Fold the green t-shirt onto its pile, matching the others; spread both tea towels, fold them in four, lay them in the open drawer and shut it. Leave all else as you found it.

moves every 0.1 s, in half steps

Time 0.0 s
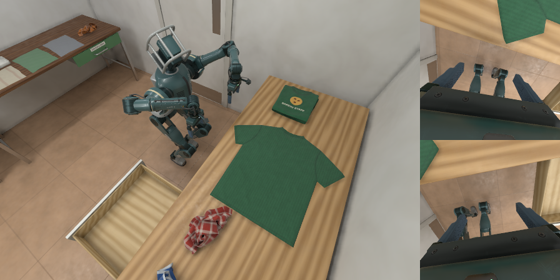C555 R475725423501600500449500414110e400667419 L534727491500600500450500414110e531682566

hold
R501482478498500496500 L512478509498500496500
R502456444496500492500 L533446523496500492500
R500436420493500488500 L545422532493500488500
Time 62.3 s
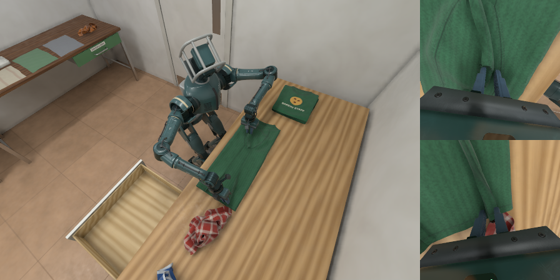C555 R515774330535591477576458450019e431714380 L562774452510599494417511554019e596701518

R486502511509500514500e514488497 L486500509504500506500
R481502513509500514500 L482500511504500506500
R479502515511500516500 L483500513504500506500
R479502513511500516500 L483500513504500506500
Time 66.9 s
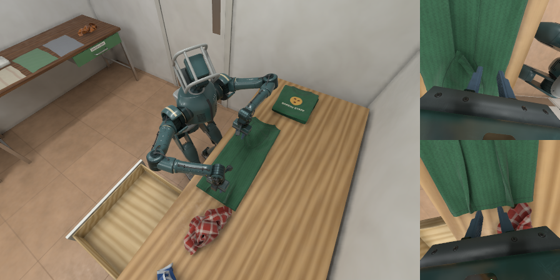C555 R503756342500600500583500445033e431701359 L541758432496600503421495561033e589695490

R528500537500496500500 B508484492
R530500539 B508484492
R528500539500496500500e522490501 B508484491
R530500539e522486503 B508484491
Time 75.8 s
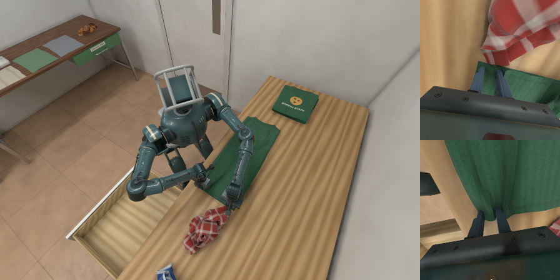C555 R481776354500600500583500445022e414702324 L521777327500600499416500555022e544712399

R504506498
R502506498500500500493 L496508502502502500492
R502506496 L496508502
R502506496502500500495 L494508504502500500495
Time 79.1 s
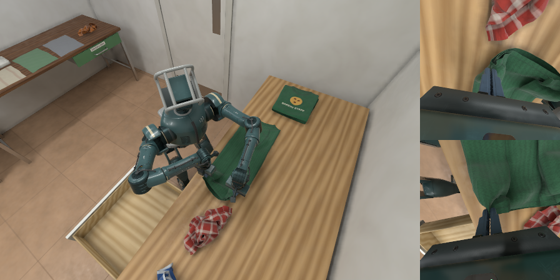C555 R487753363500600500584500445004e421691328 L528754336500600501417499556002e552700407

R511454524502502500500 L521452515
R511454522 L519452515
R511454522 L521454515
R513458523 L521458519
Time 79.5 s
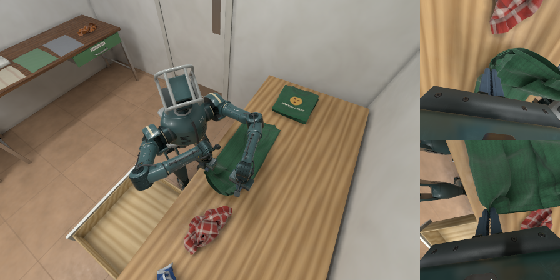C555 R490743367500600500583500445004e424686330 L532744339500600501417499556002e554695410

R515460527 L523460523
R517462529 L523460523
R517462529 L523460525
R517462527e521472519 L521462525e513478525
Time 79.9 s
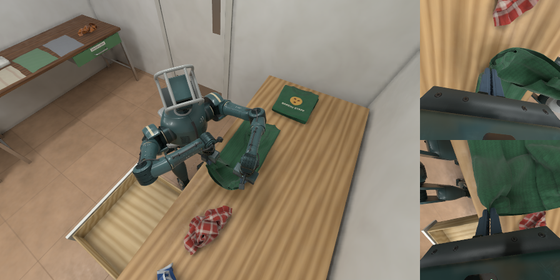C555 R493735373500600500583500444004e428682334 L537736345500600501417499556002e557692415

R517460527 L523462525e513476527
R517462527 L523462523
R515464527 L523464523
R509478518 L515478513500500500500
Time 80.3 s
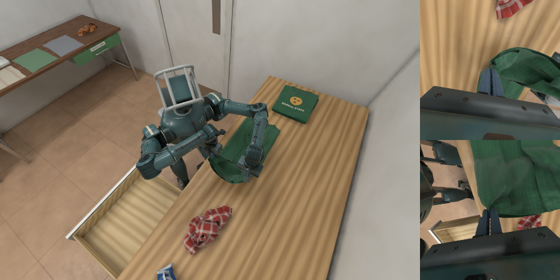C555 R496727379500600500583500445004e433676338 L541728349500600501417499555002e560688420

L506492506
R500500500
hold
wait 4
B500501500
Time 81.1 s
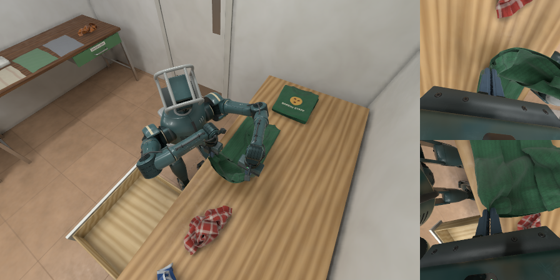C555 R497727379500600500583500445004e433676339 L541728350500600501417500555002e560687421

B499503500
B497507500
B495512500
B494516500
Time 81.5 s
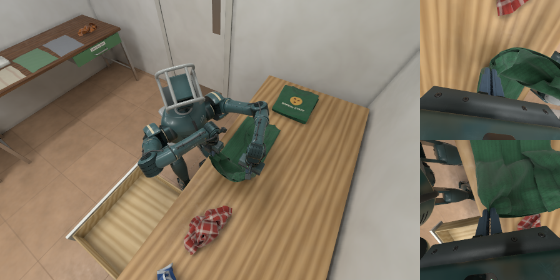C555 R498727381500600500583500445004e435676341 L542728351500600501417499556002e562687423

B493520500
L500498500 B492523500
B490526499
B489529499
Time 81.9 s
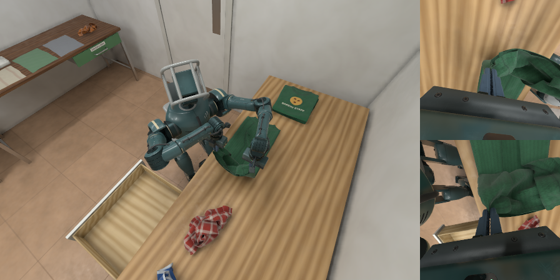C555 R504727390500600500583500444004e440676349 L548728360500600501417499556002e567687431

B488532499
B487534500
B486536500
B486538500
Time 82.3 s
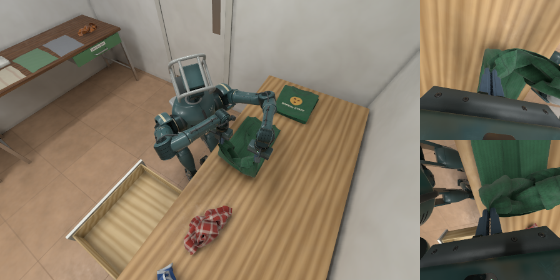C555 R512727402500600500583500444004e448676362 L556728372500600501417499556002e575687444

B486539499
B485539499
B485540500
B485540500
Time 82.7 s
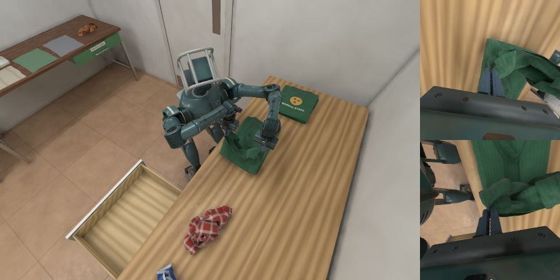C555 R521727417500600500583500444004e458676376 L566728387500600501417500556002e585687458

B485540500
B485539499
B486538499
B487536499
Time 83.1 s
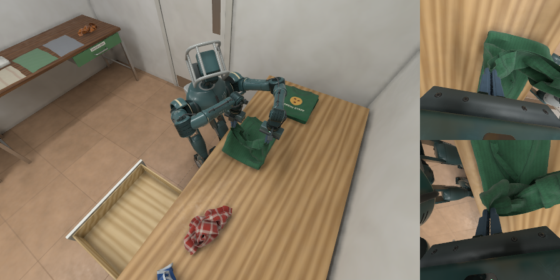C555 R531727431500600500583500444004e468676391 L576728401500600500417500556002e595687472

B487534500
B488531500
B489529500
B490526499
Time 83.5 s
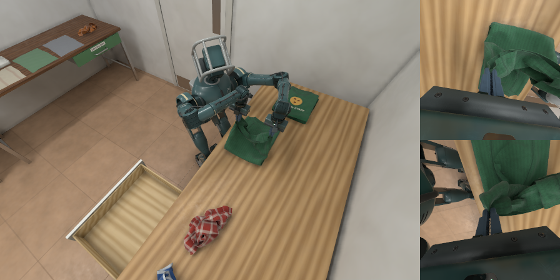C555 R539727443500600500583500444004e476676402 L584728413500600501417500556002e603687484

B491523500
B493520500
B495516500
B496511500
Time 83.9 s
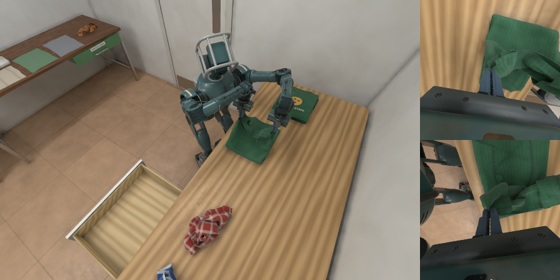C555 R544727450500600500583500444004e481676410 L589728420500600500417499556002e608687491

B497507500
L498500500
hold
hold
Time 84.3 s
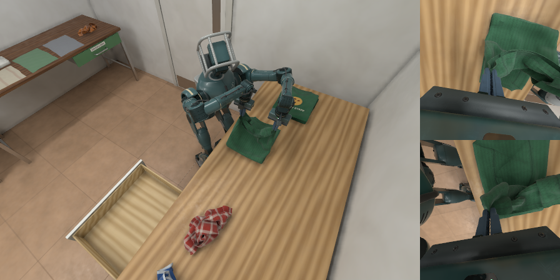C555 R545727452500600500583500444004e482676412 L590728422500600501417500556002e609687493

hold
hold
hold
hold
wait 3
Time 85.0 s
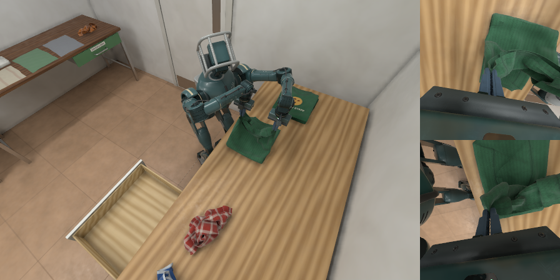C555 R545727452500600500583500444004e482676411 L590728422500600501417499556002e609687493

R502508506494500504500 L506508504494500504500
R503514514490500506500 L512516507490500506500
R505518518486500509500 L519520511488500509500
R505518516486500509500 L516518509486500509500
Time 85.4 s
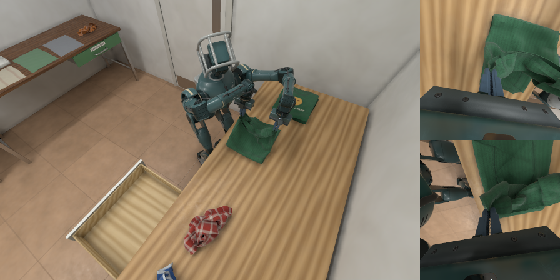C555 R546729454496600494583500444004e486674414 L592731423496600495417500556002e614690497

R505518516488500509500 L514518509486500509500
R505518518488500509500 L516518509488500509500
R505518518488500509500 L516516509488500509500
R505518516488500509500 L516518509486500509500
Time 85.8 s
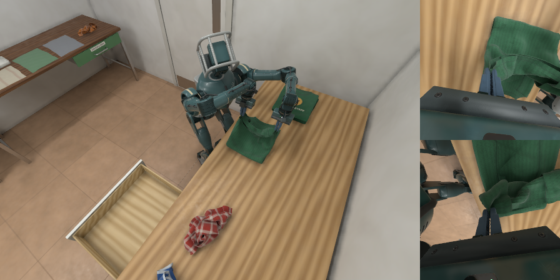C555 R546733457490598485583500444004e493673419 L595734425490599486417500556002e620694504

R505516516488498509500 L517518511486498509500
R503516516486498509500 L517518511488498509500
R503516518486500509500 L514518509488500509500
R505518518488500509500 L516518509486500509500
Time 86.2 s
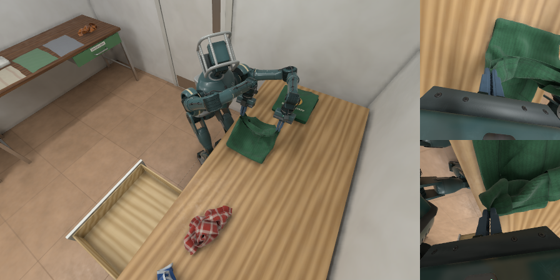C555 R547737461484596476583500445004e500671425 L598738427484596477417500556002e625698512

R505518518488500509500 L516518509486500509500
R505518516488500509500 L516516509488500509500
R505516516486500509500e532494539 L514516509488500509500
R505516516488500507500 L514516509488500509500
